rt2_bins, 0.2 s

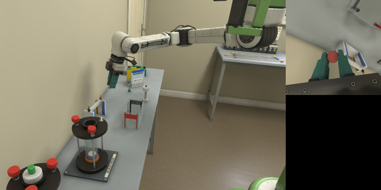R 927 12 158, 20 10 -97, -70 71 -7, 24. Base. Camera 546 929 619, 20 -86 -46, -97 -25 5

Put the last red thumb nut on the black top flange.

0 120 158 137 145 141 80 204 128 128 128
